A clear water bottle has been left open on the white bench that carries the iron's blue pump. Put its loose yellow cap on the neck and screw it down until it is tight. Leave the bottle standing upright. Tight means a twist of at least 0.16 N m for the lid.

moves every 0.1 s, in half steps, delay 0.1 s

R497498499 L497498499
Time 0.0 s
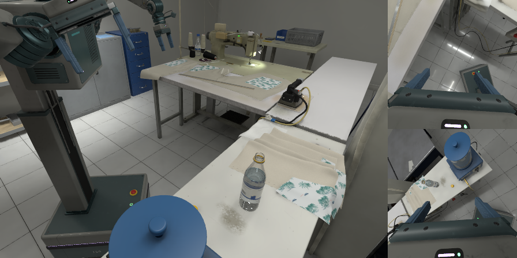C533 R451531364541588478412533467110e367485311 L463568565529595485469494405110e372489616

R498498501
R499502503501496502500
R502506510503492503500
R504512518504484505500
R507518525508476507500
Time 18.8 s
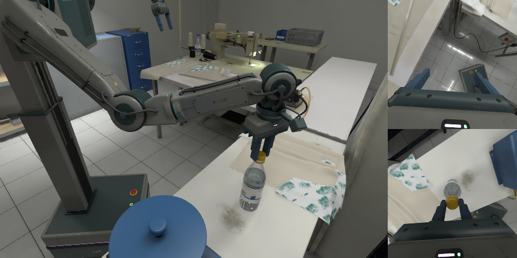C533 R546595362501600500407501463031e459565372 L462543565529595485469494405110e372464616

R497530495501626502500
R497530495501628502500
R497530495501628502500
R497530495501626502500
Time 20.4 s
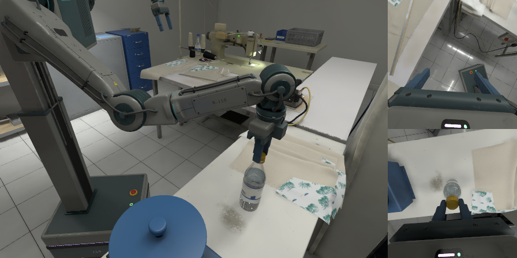C533 R546596362501600500574499568031e459565372 L462543565529595485469494405110e373464616

R496532500502626504500
R496532500503626503500
R497532499503628501500
R497532499503626501500
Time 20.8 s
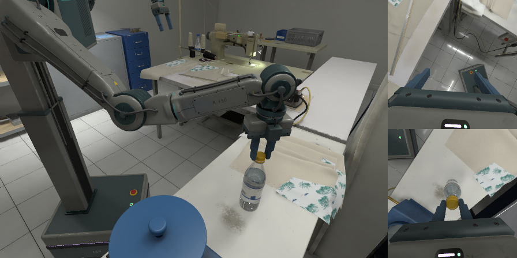C533 R546596362501600499600499505030e459565372 L462543565529595485469494405110e373464616

R497532499501618502500
R497530499502606504500
R497532499502590504500
R499530498501574502500
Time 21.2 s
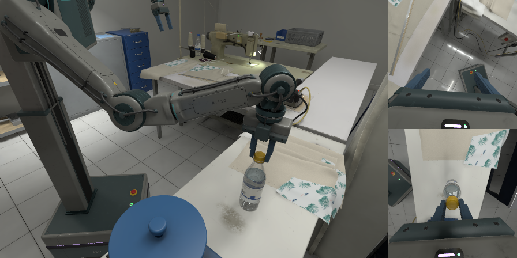C533 R546596362501600500582499443031e459565372 L462543565529595485469494405110e373464616

R498528496501552502500
hold
hold
hold
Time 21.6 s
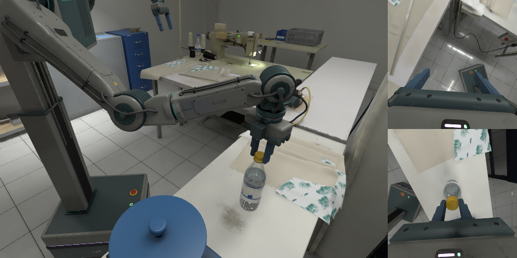C533 R546597362501600500559499420031e459565372 L462543565529595485469494405110e373464616

hold
hold
R497528497501506502500
R497530497501516502500
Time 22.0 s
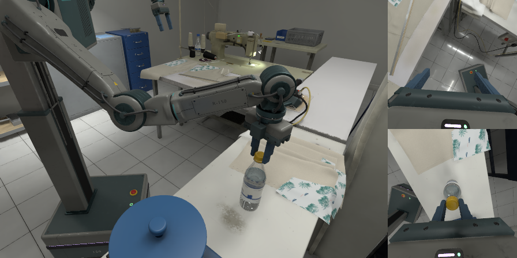C533 R546597362501600500558499419030e459565372 L462543565529595485469494405110e373464616

R497532497501528502500
R497534497501534502500
R497534497501534502500
hold
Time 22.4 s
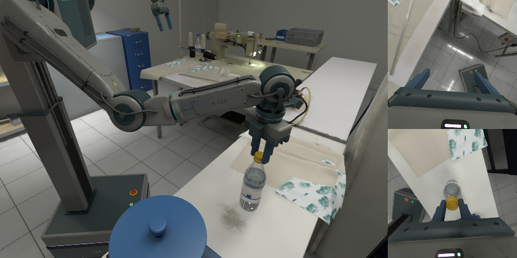C533 R546597362502600500549499413031e459565372 L462543565529595485469494405110e373464616

hold
R498534496
hold
hold
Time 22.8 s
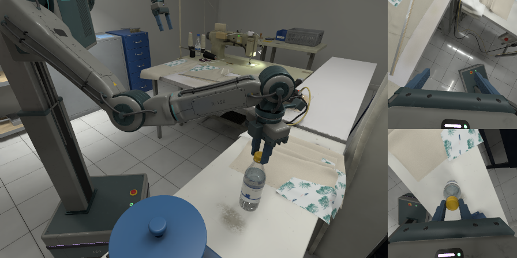C533 R546597362502600500540499409031e458566372 L462543565529595485469494405110e373464616

R501502497501502502529
R499500498
R499500498499502503500
R496494500
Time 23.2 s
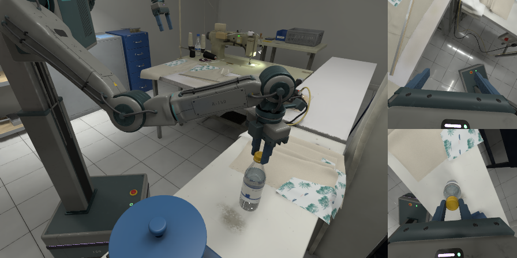C533 R546597362501600500540500408033e459566372 L463543565529595485469494405110e373464616

R492462502498500496500
R486436504497500488500
R472432506494500472500
R459446508490500454500
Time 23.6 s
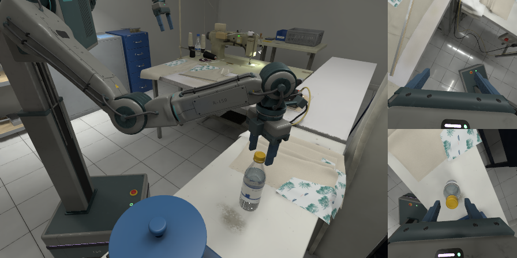C533 R545593362503600499539498408059e458566372 L463543564529595485469494405110e372465616

R448462511487500442500
R440470512484500437500
R438472513483500435500
R437472516485500434500
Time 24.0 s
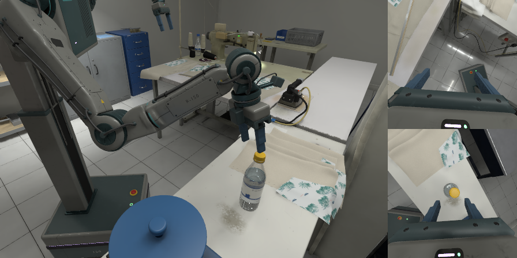C533 R539586363530595492536481409059e443578365 L463543564528595485469494405110e372465616

R443474515486498440500
R454478515488498450500
R469484510494498468500
hold
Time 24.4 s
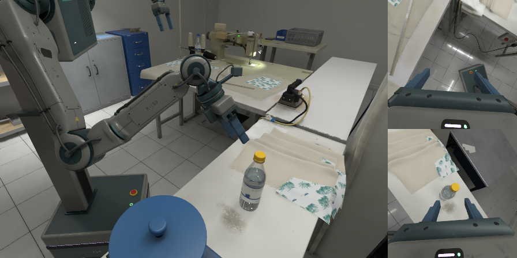C533 R529582366559579484527462411059e423588358 L463543565528595485469494405110e372464616

R494496501499500494500
hold
R497500499
hold
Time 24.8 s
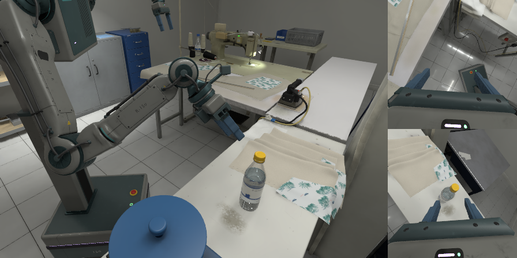C533 R528581367565574484524459412059e418589357 L463543565528595485469494405110e372464616

hold
hold
hold
hold
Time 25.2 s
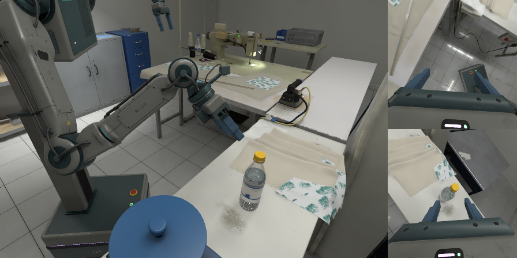C533 R528581367565574483524459412059e418589357 L463543565528595485469494405110e372464616

hold
hold
hold
hold
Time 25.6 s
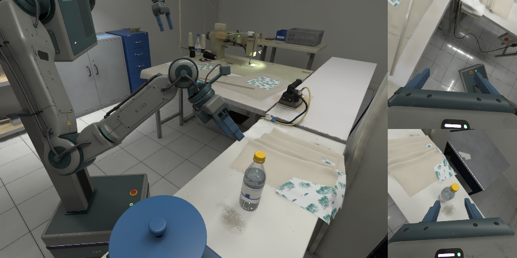C533 R528581367565574483524459412059e418589357 L463543565528595485469494405110e372464616

hold
hold
hold
hold
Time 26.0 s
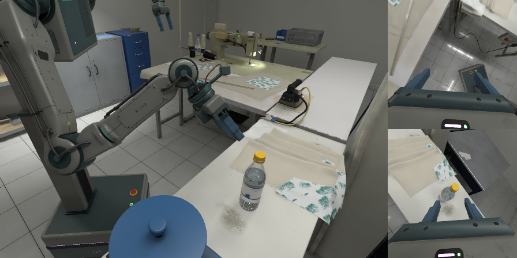C533 R528581367565574483524459412059e418589357 L463543565528595485469494405110e372464616

done
